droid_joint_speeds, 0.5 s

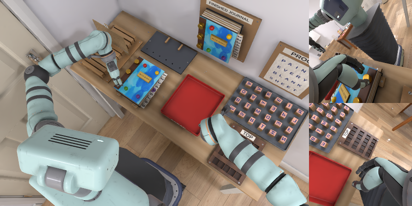R joints 104 79 -89 133 -102 82 -17, 391 -157 168, 28 65 -71, -28 -65 -70, 19, tips 12 24 104, 20 55 105, 5 56 105. L joints 49 70 -39 97 152 -111 -52, 417 286 79, 0 0 -100, 52 85 0, 26, tips 12 -20 104, 20 -59 105, 5 -59 105. Torso joints 242. Base. Camera 163 -223 1029, 24 29 -92, 54 -83 -12

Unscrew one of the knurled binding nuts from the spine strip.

[0.00, 0.00, 0.00, 0.00, 0.00, 0.00, 0.00, 0.75, 0.000, 0.000, 0.000, 0.000, 0.000, 0.000, 0.000, 0.000, 0.000, -0.02, -0.06, -0.02, -0.05, -0.06, 0.00, -0.04, 0.94, 0.003, -0.021, -0.005, -0.001, 0.020, -0.003, -0.002, 0.015, -0.003, 0.000, 0.000, 0.000, 0.000]
